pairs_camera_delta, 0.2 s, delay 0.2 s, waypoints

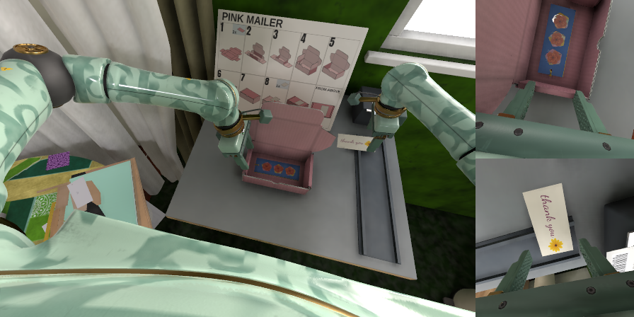R 410 -66 638, 19 50 84, 28 -85 44, 74. L 26 -9 591, 33 54 78, -23 84 -48, 60. Base. Camera 1376, 0 -50 -87

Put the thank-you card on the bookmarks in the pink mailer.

R: position x=+0 y=-2 z=+2 rotation rx=+0.6 ry=+0.4 rz=-0.3 | L: position x=-1 y=+4 z=+6 rotation rx=-0.1 ry=-0.4 rz=+0.2 grip=+1 | base forward=-1 left=+0 turn_left=+0.0
